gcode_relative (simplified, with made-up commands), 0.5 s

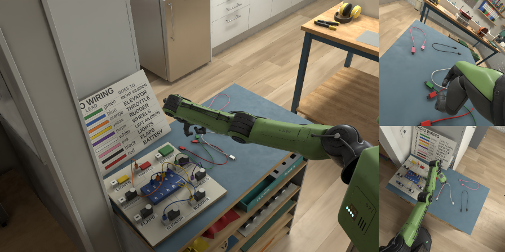R 367 -672 930, 7 -1 -100, -99 -15 -7, 8, tips 17 30 107, 18 63 108, 6 44 74, -10 40 66. Base. Camera 638 396 1941, -17 -73 -66, -96 26 -4

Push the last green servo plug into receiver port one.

G91 G1 X-15.7 Y-15.3 Z-19.6 A-9.7 B-0.2 C-9.9 S8.6
